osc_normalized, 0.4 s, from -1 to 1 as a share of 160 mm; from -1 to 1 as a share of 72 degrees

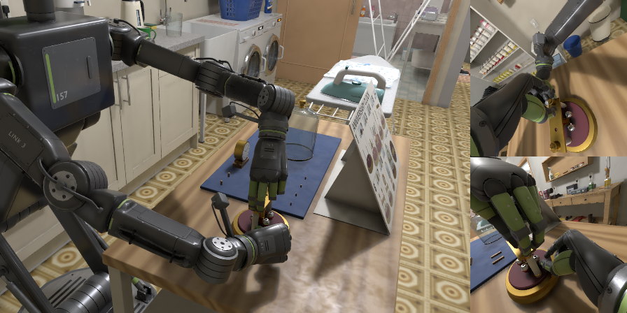R 636 -9 44, -26 80 -54, 88 43 21, 0, tips 18 38 124, 16 57 126, 6 44 75, -10 40 66, -21 39 59. L 601 -11 115, 1 2 -100, -27 96 1, 20, tips 15 -29 124, 23 -64 125, 6 -65 125, -10 -40 66, -21 -39 59. Base. Camera 814 -677 596, -34 81 -47, 91 41 6

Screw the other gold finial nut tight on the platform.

[0.000, 0.000, 0.000, 0.000, 0.000, 0.000, 0.81, 0.000, 0.000, 0.000, 0.000, 0.000, 0.000, 0.000, 0.000, 0.000, 0.000, 0.000, 0.000, 0.000, 0.000, 0.000, -0.012, -0.004, -0.006, -0.006, -0.003, 0.530, 0.56, 0.000, 0.000, 0.000, 0.000, 0.000, 0.000, 0.000, 0.000, 0.000, 0.000, 0.000, 0.000, 0.000, 0.000, 0.000, 0.000, 0.000, 0.000]
